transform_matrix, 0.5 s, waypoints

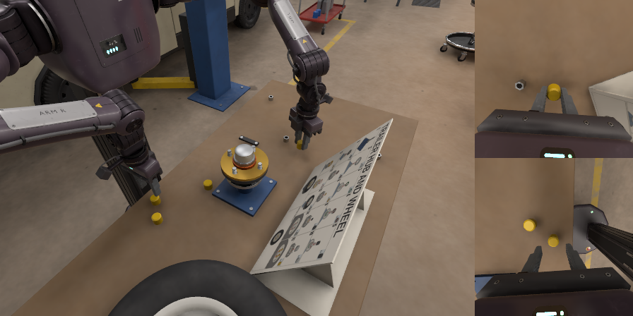R 269 -159 72, 0 1 -100, -100 -3 0, 48. L 552 269 48, 0 0 -100, 88 -48 0, 27. Base. Camera 763 -406 664, -41 57 -71, 83 55 -4
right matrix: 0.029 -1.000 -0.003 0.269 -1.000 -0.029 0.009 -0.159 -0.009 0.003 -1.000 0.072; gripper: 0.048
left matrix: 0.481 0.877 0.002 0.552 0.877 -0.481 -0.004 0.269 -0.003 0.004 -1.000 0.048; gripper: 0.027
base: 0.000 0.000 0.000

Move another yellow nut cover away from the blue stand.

right matrix: 0.029 -1.000 -0.002 0.269 -1.000 -0.029 0.008 -0.159 -0.008 0.002 -1.000 0.072
left matrix: 0.481 0.877 0.001 0.559 0.877 -0.481 -0.004 0.290 -0.003 0.002 -1.000 0.031; gripper: 0.016
